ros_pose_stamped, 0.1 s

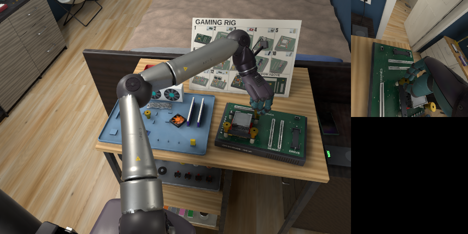R 556 -203 124, 0 2 -100, -56 -83 -2, 12, tips 15 33 124, 24 59 125, 6 61 127, -10 40 66, -21 39 60. Base. Camera -109 -193 774, 62 28 -73, 33 -94 -8
pose: {position: {x: 0.5564, y: -0.2032, z: 0.1242}, orientation: {x: -0.957, y: 0.291, z: 0.002, w: 0.009}}
gripper: {position: 0.0118}
thumb: {thumb_x: 0.0152, thumb_y: 0.0334, thumb_z: 0.1241}
index: {index_x: 0.0236, index_y: 0.0594, index_z: 0.1250}
middle: {middle_x: 0.0062, middle_y: 0.0612, middle_z: 0.1269}
ring: {ring_x: -0.0098, ring_y: 0.0401, ring_z: 0.0663}
little: {little_x: -0.0212, little_y: 0.0394, little_z: 0.0600}
base: {forward: 0.0000, left: 0.0000, turn_left: 0.000}

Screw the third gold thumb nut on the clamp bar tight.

pose: {position: {x: 0.5553, y: -0.2032, z: 0.1248}, orientation: {x: -0.999, y: -0.037, z: 0.001, w: 0.003}}
gripper: {position: 0.0132}
thumb: {thumb_x: 0.0149, thumb_y: 0.0327, thumb_z: 0.1246}
index: {index_x: 0.0236, index_y: 0.0601, index_z: 0.1252}
middle: {middle_x: 0.0065, middle_y: 0.0644, middle_z: 0.1282}
ring: {ring_x: -0.0103, ring_y: 0.0401, ring_z: 0.0662}
little: {little_x: -0.0207, little_y: 0.0393, little_z: 0.0599}
base: {forward: -0.0001, left: -0.0001, turn_left: 0.000}
